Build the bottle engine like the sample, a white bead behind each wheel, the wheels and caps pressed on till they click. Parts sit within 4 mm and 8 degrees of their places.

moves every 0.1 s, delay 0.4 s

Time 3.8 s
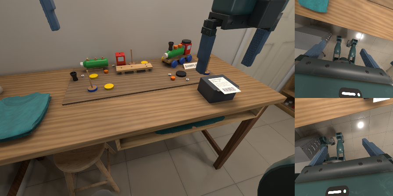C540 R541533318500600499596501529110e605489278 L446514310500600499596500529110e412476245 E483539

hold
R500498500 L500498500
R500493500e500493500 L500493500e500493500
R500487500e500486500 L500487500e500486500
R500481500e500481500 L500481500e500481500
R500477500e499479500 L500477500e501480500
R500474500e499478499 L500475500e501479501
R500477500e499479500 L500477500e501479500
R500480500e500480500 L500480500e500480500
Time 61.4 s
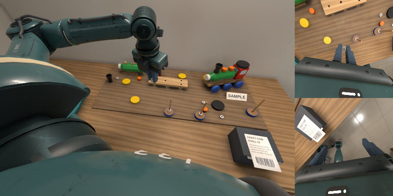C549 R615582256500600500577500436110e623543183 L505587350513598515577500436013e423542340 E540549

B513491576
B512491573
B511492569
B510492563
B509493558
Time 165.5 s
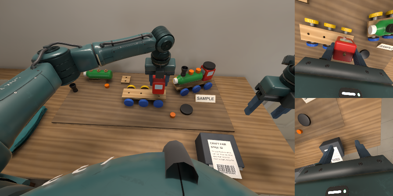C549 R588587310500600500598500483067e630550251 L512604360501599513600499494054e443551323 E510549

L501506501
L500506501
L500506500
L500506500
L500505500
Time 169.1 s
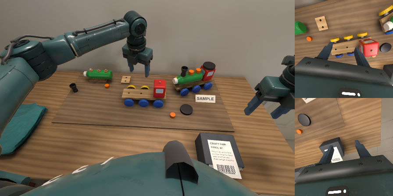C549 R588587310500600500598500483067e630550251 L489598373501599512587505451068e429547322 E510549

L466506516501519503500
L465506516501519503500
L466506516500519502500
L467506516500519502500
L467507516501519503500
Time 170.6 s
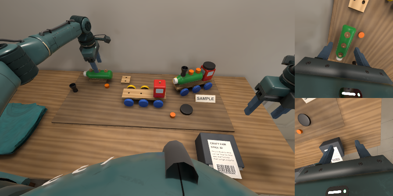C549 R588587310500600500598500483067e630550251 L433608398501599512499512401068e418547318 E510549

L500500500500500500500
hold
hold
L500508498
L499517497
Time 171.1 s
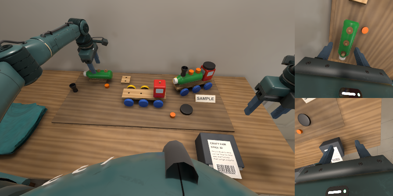C549 R588587310500600500598500483067e630550251 L431610399501599512494512401068e420548319 E510549

L499523498
L500524500
L500521500
L499515500
L500508500
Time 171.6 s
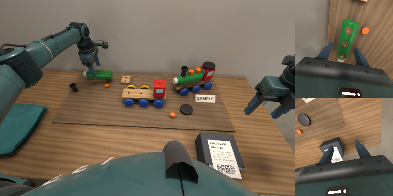C549 R588587310500600500598500483067e630550251 L431615399501599512494512401068e419550318 E510549

hold
hold
hold
L499500500500500500497
hold
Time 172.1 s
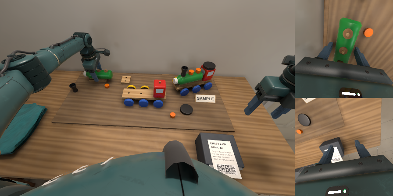C549 R588587310500600500598500483067e630550251 L431623399501599512494512401068e423554319 E510549

L500500500500500500497
hold
L500500500500500500497
hold
L500500500500500500497
hold
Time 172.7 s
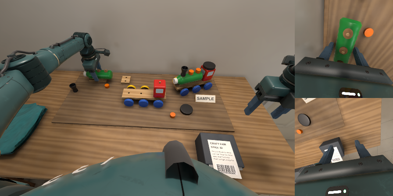C549 R588587310500600500598500483067e630550251 L431623399501599512494512401063e423554319 E510549

L500500500500500500497
hold
L500500500500500500497
hold
L500500500500500500497
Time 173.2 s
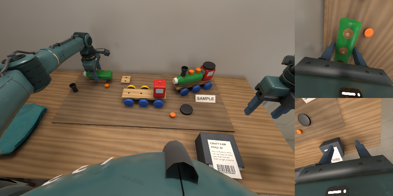C549 R588587310500600500598500483067e630550251 L431623399501599512494512401054e423554319 E510549

hold
L500500500500500500497
hold
hold
hold
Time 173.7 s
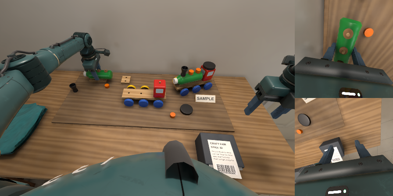C549 R588587310500600500598500483067e630550251 L431623399501599512494512401049e423554319 E510549

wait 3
L500495500
L500490500e494492499
L500484500
L504481498
L518482491
L532485485
L541489480
L546493478
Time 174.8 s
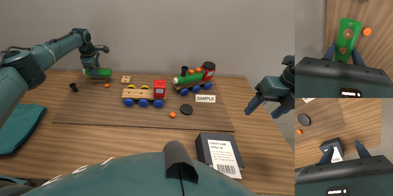C549 R588587310500600500598500483067e630550251 L431618398501599512494512401049e421552319 E510549

L549495477e500498499
L548495477e505498502
L548495477500500499500e508497504
L548496478e512498505
L547495478e516500506
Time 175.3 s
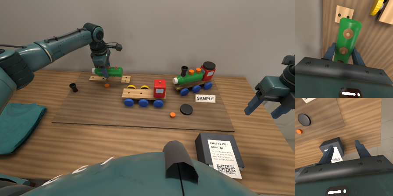C549 R588587310500600500598500483067e630550251 L451612389501599512494512401049e415550317 E510549

L545496479500500500500
L535497484
L524498488
L512498494
hold
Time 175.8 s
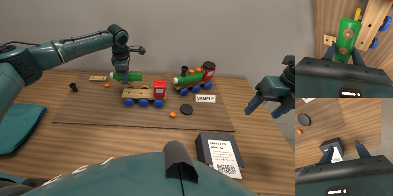C549 R588587310500600500598500483067e630550251 L476609377501599513495513401049e420549319 E510549

hold
hold
hold
hold
hold
L501502492
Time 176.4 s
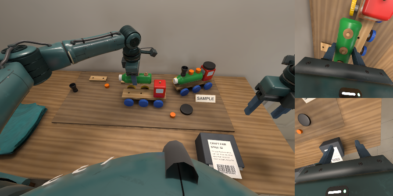C549 R588587310500600500598500483067e630550251 L485608373501599513495513401049e425549320 E510549

L502504484
L502505480499500500500
L502505480
L501508485
L501511490
hold
L500502499
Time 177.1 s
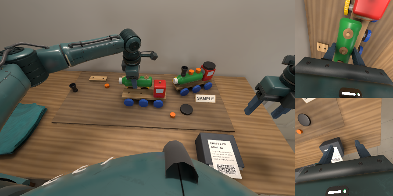C549 R588587310500600500598500483067e630550251 L486609368501599513495513401049e423550319 E510549

hold
L500500500
hold
L500502500
L500505500
L500506500
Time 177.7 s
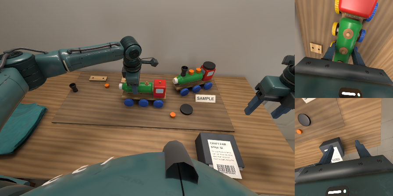C549 R588587310500600500598500483067e630550251 L486613363501599512495512401049e421552318 E510549

L500506500
L500506500
L500506500
L500505500
L500505500
L500500500
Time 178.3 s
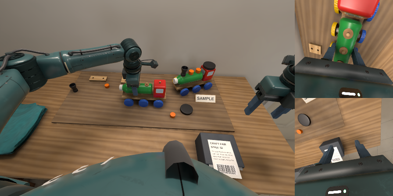C549 R588587310500600500598500483067e630550251 L486615363501599512495512401049e421553318 E510549

hold
hold
hold
hold
hold
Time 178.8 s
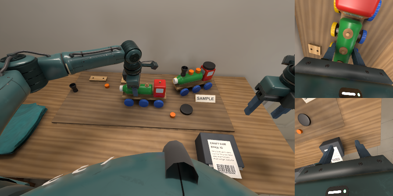C549 R588587310500600500598500483067e630550251 L486616363501599512495512401049e421554318 E510549

L500501500500500500518
hold
L500500500
hold
L500497500
